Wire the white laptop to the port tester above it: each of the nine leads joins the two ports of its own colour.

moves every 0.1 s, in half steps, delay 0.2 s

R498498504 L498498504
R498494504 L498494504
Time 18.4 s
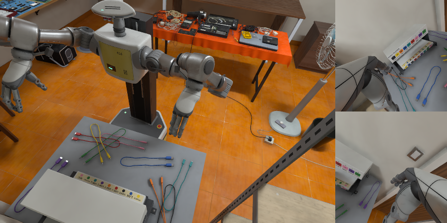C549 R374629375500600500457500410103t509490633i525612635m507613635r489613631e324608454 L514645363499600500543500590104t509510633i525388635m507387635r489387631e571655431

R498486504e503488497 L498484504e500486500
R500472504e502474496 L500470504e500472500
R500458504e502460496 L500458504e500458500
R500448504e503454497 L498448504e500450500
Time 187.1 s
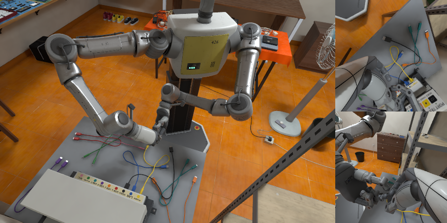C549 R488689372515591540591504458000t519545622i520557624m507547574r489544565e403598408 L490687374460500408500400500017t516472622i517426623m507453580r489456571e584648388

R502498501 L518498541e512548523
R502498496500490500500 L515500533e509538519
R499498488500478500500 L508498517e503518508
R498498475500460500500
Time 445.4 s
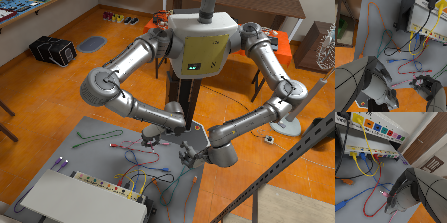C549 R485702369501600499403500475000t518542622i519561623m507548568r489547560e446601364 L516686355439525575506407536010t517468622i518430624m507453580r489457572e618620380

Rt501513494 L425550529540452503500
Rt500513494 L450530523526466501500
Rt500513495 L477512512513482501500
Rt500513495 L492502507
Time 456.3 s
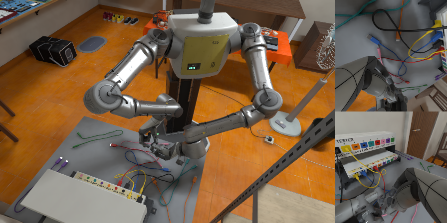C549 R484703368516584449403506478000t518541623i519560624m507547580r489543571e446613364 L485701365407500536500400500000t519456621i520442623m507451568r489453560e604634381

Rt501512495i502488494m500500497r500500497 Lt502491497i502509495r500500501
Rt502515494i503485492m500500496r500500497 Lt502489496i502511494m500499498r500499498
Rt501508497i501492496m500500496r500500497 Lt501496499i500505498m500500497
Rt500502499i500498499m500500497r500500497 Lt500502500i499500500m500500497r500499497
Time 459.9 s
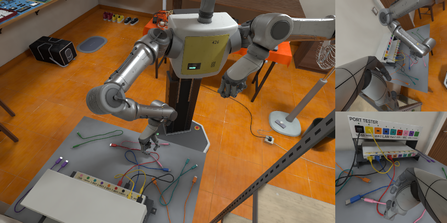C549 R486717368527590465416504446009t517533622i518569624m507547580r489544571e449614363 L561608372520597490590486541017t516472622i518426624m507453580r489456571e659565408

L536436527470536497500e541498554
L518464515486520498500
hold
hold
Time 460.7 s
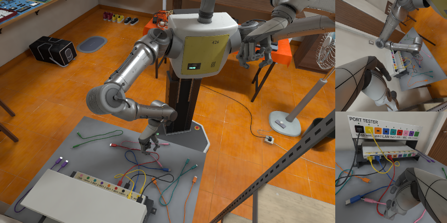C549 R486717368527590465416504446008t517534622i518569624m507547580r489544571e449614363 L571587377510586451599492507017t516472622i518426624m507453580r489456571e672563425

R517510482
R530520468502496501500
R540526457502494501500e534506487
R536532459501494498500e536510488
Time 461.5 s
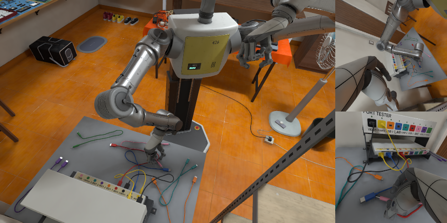C549 R495725358528590467418505443008t517534622i518569624m507547580r489544571e456616360 L572587377510586450599492507017t516472622i518426624m507453580r489456571e672563425

hold
hold
R498502504t500502499i499500500 L489518495511488501500t500499500i500501500
Rt501508498i500494498m500500498r500500497 L476542485522476501500t500496500i500504500
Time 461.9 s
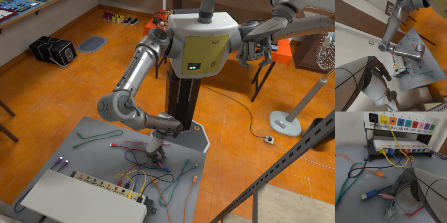C549 R495728357528590467418504442008t517534622i519569623m507547580r489544571e457620360 L571587378510586450599492507017t516472622i518426624m507453580r489456571e673563425

Rt503513496i502489495m500500496 L457574474537460501500t500496499i500504499
Rt502513496i502488495r500500497 L443598465549446503500t500499500i500501500
Rt501508498i501492498m500500497r500500497 L437614460556438503500t500499500i500501500
Rt499502500i500497500m500500497r500500497 L438622458560434503500t500493499i501507498m500500498r500500498e420530415
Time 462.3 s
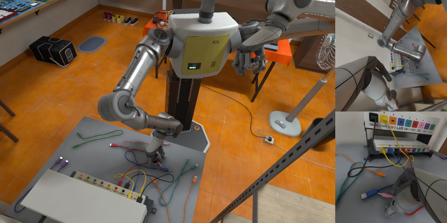C549 R495729358528590467419504442000t518541620i519563620m507547578r489544569e457620360 L567596375516593466597491521012t516469622i518429623m507453580r489456571e667563418

R501492503t499501500i500499501m500500497r500500497 L440626457560432503500t500499500i500501500m499500500r500501500
R501484503t499502500i500498500m500500497r500501497 L442626458560432503500m500500501r500500501
R502472501t499502500m500500497r500501497 L444630459559432505500r500500501
R501462503500502500500t500504499i501496499m500500497r500501497 L444632459559432505500
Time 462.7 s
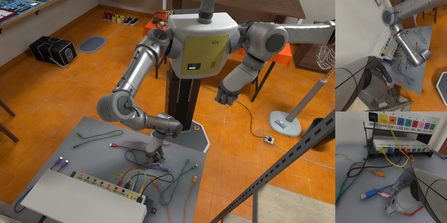C549 R495729357528590467419504442000t518542620i519562621m507547573r489544565e457620360 L555621368519597516579475556006t517465622i518433622m507453579r489456570e650568400

R492448512500510500500t500504499i501496499m500500497 L445632462557434504500e437590445
R482432525500520500500t500505499i501496499m500501498r500501498 L446632464560432503500e437598451
R467414542500538500500t500505498i500495498m500501498 L447632467560432503500e441610460
R458408553500552500500t500507497i501493497m500501499r500501499 L443634470559432505500e443614470
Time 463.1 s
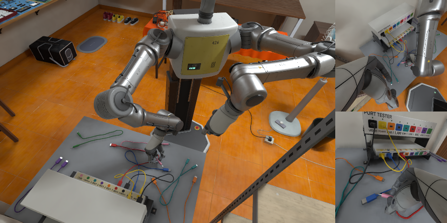C549 R494721358527590466417504444000t518542621i519562622m507547570r489545562e455614360 L542647361498579561549448570010t517468622i518430623m507453580r489456571e636585387

R462424549499548502500t500508497i501492496 L435630479557430504500e444618479
R473448534499534502500t501510497i502491496 L428624489558430502500e440620486
R487474518500518500500t501511496i502490495 L417614504560432503500e439614494
Rt501512495i502488494 L407606515560432503500
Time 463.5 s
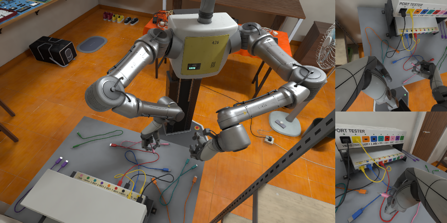C549 R486704367516590460404505471000t518542621i519561622m507548568r489546560e449607363 L528673355462547580519420556011t517468622i518430623m507453580r489456571e624607380

Rt501512494 L401588525556434503500
R503500503499500502500t501509496i502491496 L404572533551438504500
Rt500505498i501494498 L426550532540452503500
Rt500505498 L452530524528468502500
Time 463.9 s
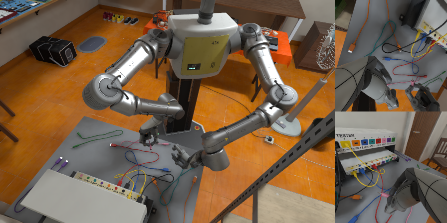C549 R484701368513590459402505479000t518543622i519561622m507548568r489546560e448605363 L507693357427513567501402521011t517468622i518430623m507453580r489456571e613629380

Rt500505498 L477512512513482500500
Rt500506498 L493502506
hold
hold
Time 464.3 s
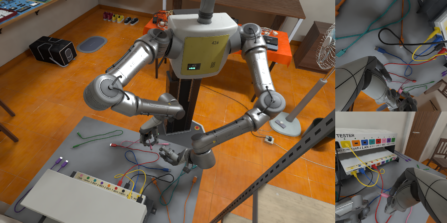C549 R484702369513590458402504479000t518542622i519561623m507548568r489546560e448606363 L495700360412500548500400500011t517468622i518430623m507453580r489456571e608637382

L477498512487502499500e477480494
L455500521478504494500e458466490
L452498524481504493500
L467500520
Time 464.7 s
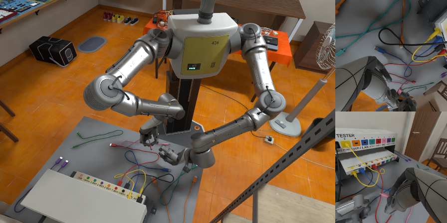C549 R484702369513590458402504479000t518542622i519561623m507548568r489546560e448606363 L494701361412502547499400502011t517468622i518430623m507453580r489456571e607636381

L481500513
L491500509
L497498507
hold
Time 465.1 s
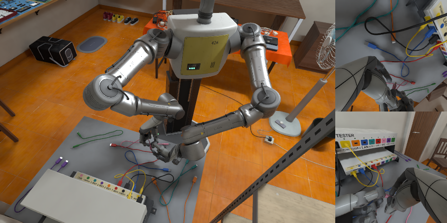C549 R484702369513590458402504479000t518542622i519561623m507548568r489546560e448606363 L486701365413508549496401511011t517468622i518430623m507453580r489456571e601631380

hold
L501498503
Lt500499500i500501500
Lt501495500i501505500
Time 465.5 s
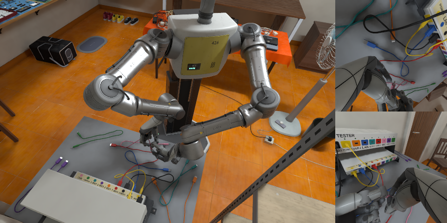C549 R484702369513590458402504479000t518542622i519561623m507548568r489546560e448606363 L485701365413508549496401511011t517468622i518430623m507453580r489456571e600631380

L501496503
Lt501495500i501505500
L501496503t501495500i500505500
Li500505500
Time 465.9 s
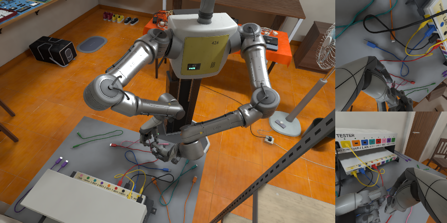C549 R484702369513590458402504479000t518542622i519561623m507548568r489546560e448606363 L485701365413508549496401511004t517464622i519434624m507453580r489456571e600631380

Lt501495500i500505500
Lt500501500i500502500
Lt501496499i501504498m500500499r500500499
Lt501491496i502508495m500500496r500500497
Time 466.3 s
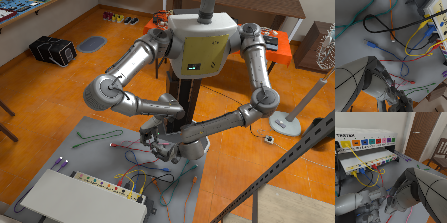C549 R484702369513590458402504479000t518542622i519561623m507548568r489546560e448606363 L485701365413508549496401511000t518460623i519439624m507453580r489456571e600631380

Lt501487495i502511494r500500497
Lt501487495m500500497r500500497
Rt501508497i502492496 Lt502486495i502510495m500500497r500500497
Rt500507497i501493497 Lt501486494i502511495m500500497r500500497
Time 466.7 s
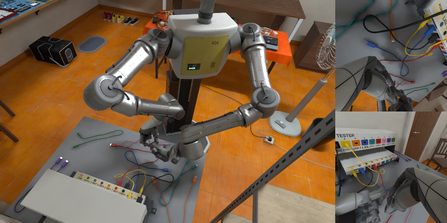C549 R484702369513590458402504479000t518542622i519561623m507548568r489546560e448606363 L485701365413508549496401511000t518460622i519441623m507453577r489456568e600631380

Rt500502499i500498499 Lt501486494m500500497r500500497
R501496503t500499500i499500500 Lt502486494m500500497r500499497
Ri500501500 Lt501487494m500500497r500499497
Rt500499500 Lt501488495i502512493m500500497r500499497
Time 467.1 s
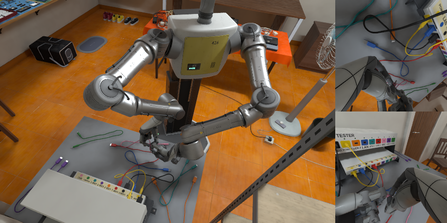C549 R484702369513590458402504479000t518542622i519562623m507548568r489546560e448606363 L485701365413508549496401511000t518458622i519441623m507453573r489456565e600631380

Rt500496500i500502500m500499502r500499502 Lt501492497i502509495m500500497r500499498
Rt499492500i499506500m500499506r500499506 Lt500490497i502510495m500499498
Rt499492500i499506500m500498508r500497507 Lt501490497m500499498r500499499
Rm500499508r500498507 Lt501490496r499499499
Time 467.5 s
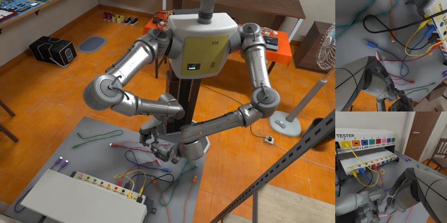C549 R484701369513590458402504479000t518539622i519564623m507548569r489546562e448606363 L485701365413508549496401511000t519454620i520444622m507453569r489455561e600631380

Rm500500506r500499505 Lt501490496i502511494
Rm500500502 Lt501490496
Rm500501502 Lt500495498i501506497m500499498r500499498
Rr500500501 L503498503502500501500t500501501i501500500
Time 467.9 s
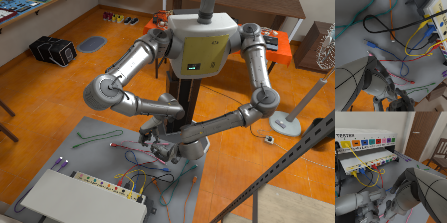C549 R484701369513590458402504479008t517533622i518569623m507546579r489543570e448606363 L485701365413508549496401511000t519454621i520443623m507452568r488454560e600631380

R502500501500502500500 L503498503511500505500t500502501i500499500m500500502r500500501
R501500498498506499500 L503496503521500507500t500501500m500501505r500502504
L501496503517500506500i500501499m499501505r501502505
Lt501495498i501506497m499501504
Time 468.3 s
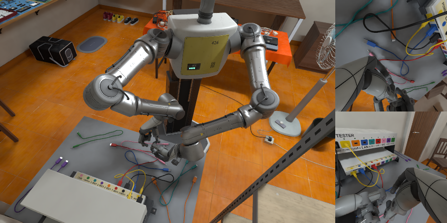C549 R484702368512590458402504480009t517533622i518569623m507547580r489543571e448606363 L485701365413504549498400506000t519456622i520442623m507451568r489453560e600633381

Lt502490496i502511494m500500501r500500501
Lt502491496i502509495m500499497r500499498
Rt500501500i500499500 L504498502t501496498i501505497m500500498
Rt500503499i500497499 L510498498t500502500i500499499m500501501r500501500
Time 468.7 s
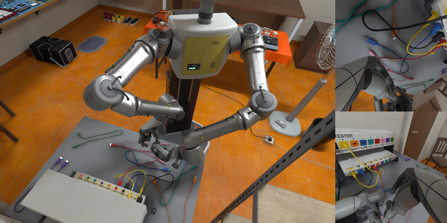C549 R484702368512590458402504481009t517533622i518569623m507547580r489543571e448606363 L485701365413500549500400500000t519455621i520443622m507452572r489455564e600637382

Rt500501500i500499500 L516498494t498512501i499489501m500501506r500501505
L527498488t497518502i498482502m500500507r500503508
L537498482t497516501i497484502m500500507r500502507
L541498482t499508500i498492500m500500505r500500504
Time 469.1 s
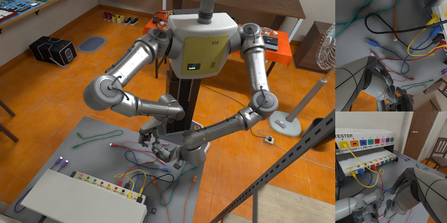C549 R484702368512590458402504481007t517534622i518568623m507547580r489543571e448606363 L487701364413500549500400500001t518462621i520437623m507453574r489456565e601637382

L541496482497502501500
L543486482491512500500
R501500503502498501500 L549474480480522500500i500501500
R504504500505490502500 L570452477463538499500e523450488
